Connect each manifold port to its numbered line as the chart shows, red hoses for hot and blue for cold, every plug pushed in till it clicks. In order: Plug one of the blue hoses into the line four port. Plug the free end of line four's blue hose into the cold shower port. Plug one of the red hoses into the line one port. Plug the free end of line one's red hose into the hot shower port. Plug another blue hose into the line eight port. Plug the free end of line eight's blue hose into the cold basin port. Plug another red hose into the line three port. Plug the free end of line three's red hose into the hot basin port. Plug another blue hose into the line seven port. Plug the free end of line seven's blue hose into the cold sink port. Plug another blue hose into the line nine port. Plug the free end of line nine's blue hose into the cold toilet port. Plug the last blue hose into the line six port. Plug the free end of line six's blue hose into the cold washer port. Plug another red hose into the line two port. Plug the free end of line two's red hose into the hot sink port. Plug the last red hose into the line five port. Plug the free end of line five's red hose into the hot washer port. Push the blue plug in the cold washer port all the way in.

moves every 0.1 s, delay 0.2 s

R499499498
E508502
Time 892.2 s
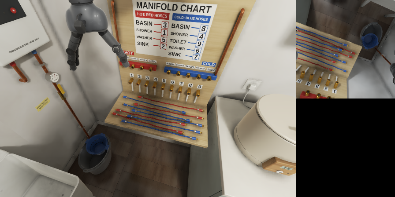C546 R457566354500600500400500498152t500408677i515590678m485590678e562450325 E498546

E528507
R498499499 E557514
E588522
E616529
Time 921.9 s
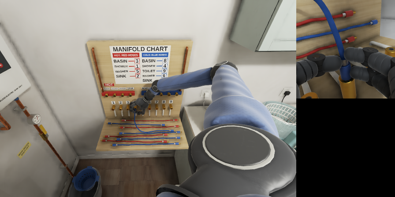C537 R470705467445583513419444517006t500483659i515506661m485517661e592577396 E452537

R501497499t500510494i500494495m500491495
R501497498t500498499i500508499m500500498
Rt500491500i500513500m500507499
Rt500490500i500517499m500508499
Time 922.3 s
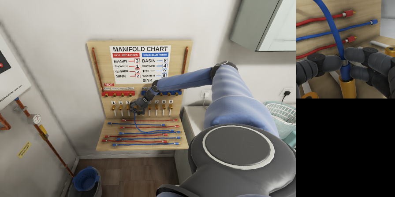C537 R470705467446583513419444518006t500483659i515507661m485517661e592577396 E452537

R501498497t500491500m500507500
R500498495t500497500i500507500m500503500
R502495491
R505492487500501499500t500501500
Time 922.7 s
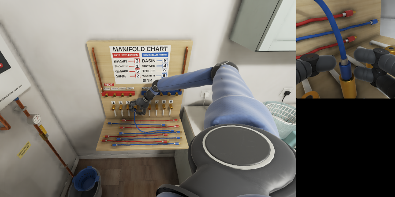C537 R471704467445583513419444518028t500474659i515523660m485525660e593577395 E452537

R510489487500505498500
R514488489500511496500
R520490489499515494500
R523494489498516493500
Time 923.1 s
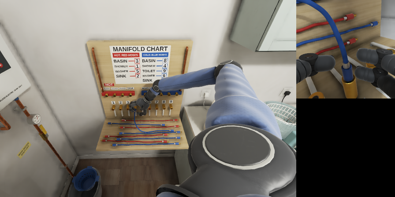C537 R473702463447584515419445521029t500473659i515525660m485525660e597575393 E452537

R527500490497516492500
R528505490497517492500
R530508491496517492500
R532511492496517493500
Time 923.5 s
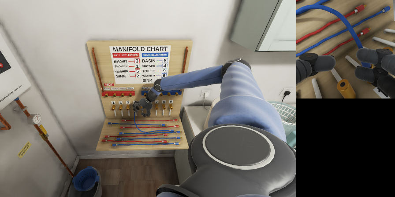C537 R483700459461589524422454542029t500473659i515525660m485525660e602572391 E452537

R533513492496517493500
R533514492495517493500
R533515493494517493500e495501503
R533516493494516494500
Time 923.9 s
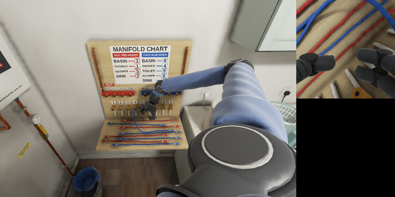C537 R498706456477594526431465564029t500473659i515525660m485525660e605572390 E452537

R533515493494516494500
R535516493493517494500
R535515493493517495500
R534514493493517495500
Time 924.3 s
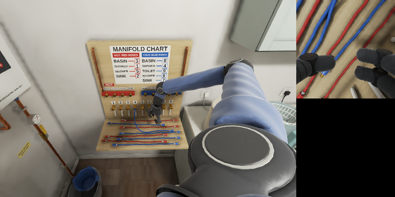C537 R514713453491597522448477582029t500473659i515525660m485525660e604572390 E452537

R534513493493517496500
R534513493493517496500
R535513493492516497500
R533513493492516497500
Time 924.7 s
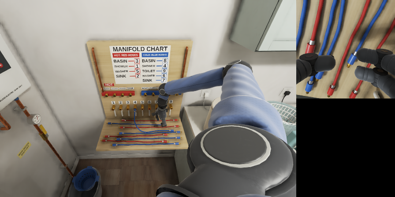C537 R529720450502599512470490595029t500473659i515525660m485525660e604574390 E452537

R530512494493515498500
R526511495494513499500
R521507496495510499500
R514504497497506499500
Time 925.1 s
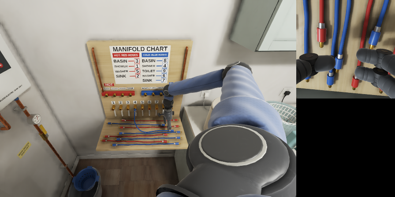C537 R544727447507600499494502600029t500473659i515525660m485525660e604575389 E452537

R507502498499503500500
hold
hold
hold
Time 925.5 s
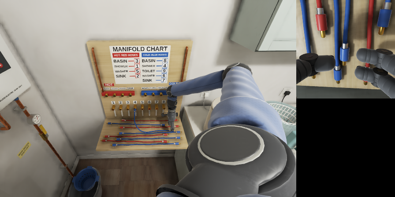C537 R550730446507599493505507600029t500473659i515525660m485525660e604576389 E452537

R497507498500499500500t500503500i500497500m500496500e490505505
R496516497t500503499i500497499m500497499e485509507
R497518497t500503500i500497500m500497500
R499515496t500503499i500497499m500498499
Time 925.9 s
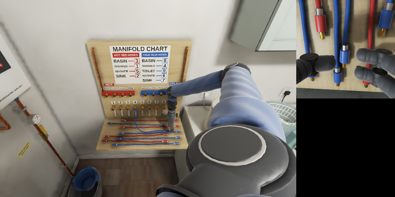C537 R550733446507599492505507600026t500475659i515524660m485524660e603576390 E452537

R501512496t500507497i500494498m500494498
R500509498t500500499i500499500m500499500
R499506498t500498501i500502501m500501501
R500504498
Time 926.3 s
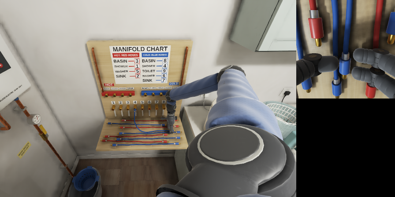C537 R550740445507599492505507600016t500480657i515519659m485519659e600580391 E452537

Ri500502501
Rt500499501
hold
Rt500505501i500495500m500495500
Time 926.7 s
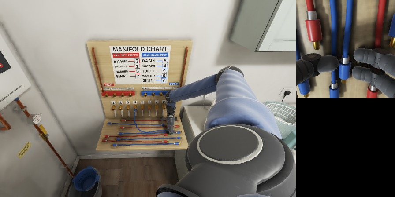C537 R549742445507599493505507600021t500478658i515521660m485521660e598581392 E452537

hold
Ri500495500
Rt500503500i500495500m500495500
Rt500498500i500495500m500500501
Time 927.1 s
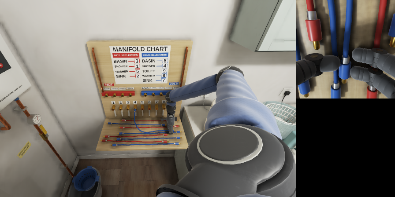C537 R549742445507599493505507600014t500481659i515518660m485517660e599581392 E452537

Ri500495500m500501500
Ri500495500
Ri500494500
Ri500494499
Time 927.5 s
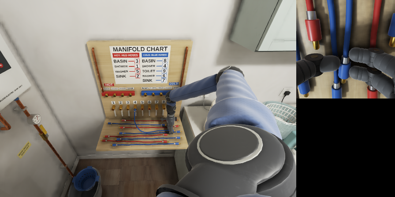C537 R549742445507599493505507600012t500480658i515514661m485517660e599581392 E452537

Ri500494499
Ri500494499
Ri500494499
Ri500494499
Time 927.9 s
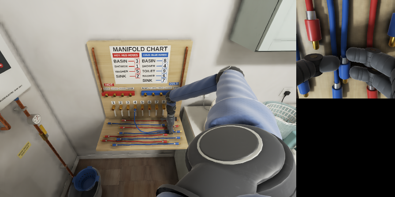C537 R549742445507600493505507600011t500480658i515509661m485517660e599581391 E452537

Rt500504499i500497498m500497499
Rt500505499i500497498m500496499
Rt500506498i500496497
Rt500506498m500495498
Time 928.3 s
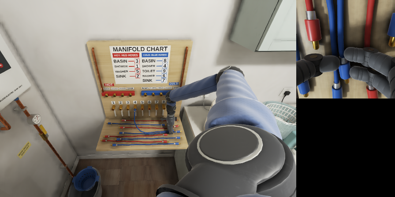C537 R549742445507600493505507600009t500480658i515507661m485517660e599581391 E452537

Ri500495497
Rt500507497i500494497m500494498
hold
hold
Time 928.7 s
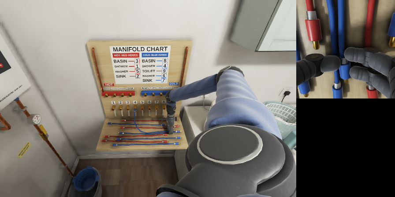C537 R549742445507599493505507600009t500481659i515507661m485517660e599581392 E452537

Rt500508496i500493496m500493497
hold
Rt500509495i500492495m500492496
hold
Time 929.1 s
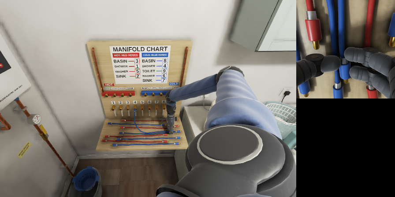C537 R549742445507599493505507600009t500481659i515507661m485517660e599581392 E452537

hold
R500497498t500511495i500491495m500491496
R500494498
R500487499t500512494i500491495m500490496
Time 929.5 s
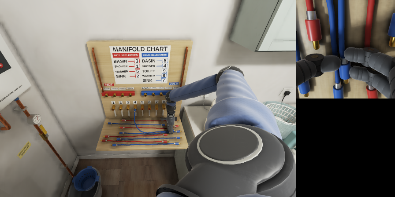C537 R549742445507599493505507600008t500481659i515507660m485517660e599581392 E452537

R500480500500499500500i500490494m500489495
R496477500500495500500t500513492m500489495
R491477501500491500500t500514492i500489494m500488494
R487474502500487501500
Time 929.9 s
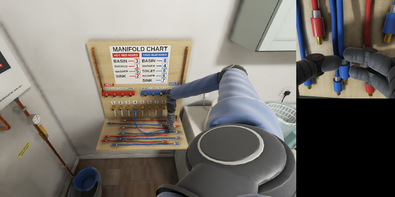C537 R549736445507600493503507600007t500482660i515506660m485516660e601579390 E452537

R485472503501484501500
R483470503501482500500t500516491i500489494m500487494
R484470502500482500500t500516490i500488493
R484469502500482501500t500517490m500486494
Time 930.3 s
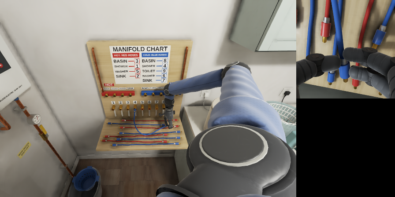C537 R543725447507600496481506598007t500482660i515505660m485516660e603575390 E452537

R484470502501483501500m500486493
R483470503501483501500
R484470503500483500500e494493504
R484469503500483500500
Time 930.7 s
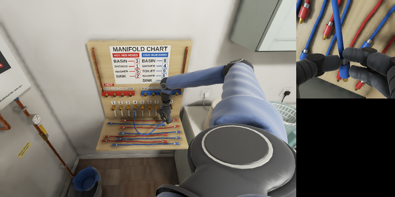C537 R536712449507600499455504589006t500482660i515505660m485516661e604572390 E452537

R483469504500482501500
R484470503500482501500
R484469504500483501500
R484469504500483501500
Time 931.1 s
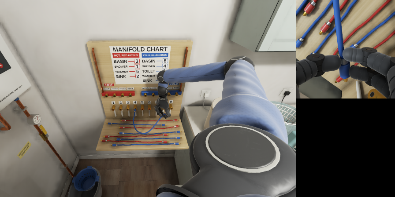C537 R529699451505600501432503573006t500482660i515505660m485516661e604569390 E452537

R483469505499482501500
R483470505499483500500
R483469507500483501500
R484468507500483501500
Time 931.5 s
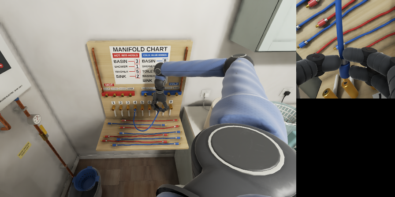C537 R522686454503600502415502552006t500482660i515505660m485516661e603566391 E452537

R484468507499483501500
R485471507499484500500
R487476506499487500500e487493507
R490481505500490500500e489496505
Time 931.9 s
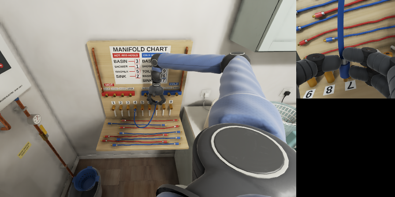C537 R514673458501600502404500528006t500482660i515505660m485516661e600565393 E452537

R493483504500493500500t500515491i500489494m500487494e492496504
R497492500500497500500t500514491i500490494m500488494e493498504
R499497499500499500500
Rt500513492i500490495m500489495
